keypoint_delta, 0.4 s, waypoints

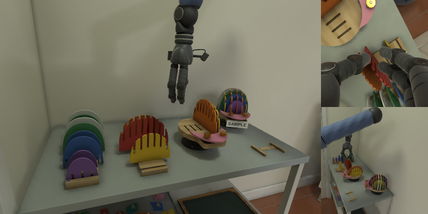R 75 181 664, -1 100 -5, -33 -5 -94, 14, tips 0 -19 176, 15 17 178, -15 18 178. Camera 1216, 2 32 95, 100 -5 0

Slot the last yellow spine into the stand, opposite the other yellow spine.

R420549432485499504521500501t500500500i500499500m500500500
